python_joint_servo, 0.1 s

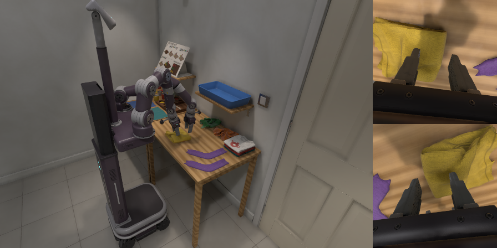R joints -28 16 49 103 65 -3 -31, 371 -38 102, 22 6 -97, 10 99 9, 50. L joints -31 75 -25 90 -4 47 -152, 473 -50 101, -7 9 -99, -11 -99 -9, 50. Torso joints 728. Base. Camera -306 -1193 951, 48 72 -50, 84 -54 2
right.servo_j([-0.485, 0.281, 0.861, 1.791, 1.135, -0.053, -0.544])
right.gripper.move(0.050)
left.servo_j([-0.548, 1.312, -0.443, 1.566, -0.062, 0.815, -2.655])
left.gripper.move(0.050)
torso.move(0.728)
base.move(0.000, 0.000, 0.000)

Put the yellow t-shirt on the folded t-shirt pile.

right.servo_j([-0.485, 0.288, 0.812, 1.830, 1.178, -0.052, -0.586])
left.servo_j([-0.548, 1.300, -0.453, 1.575, -0.062, 0.826, -2.655])
torso.move(0.703)
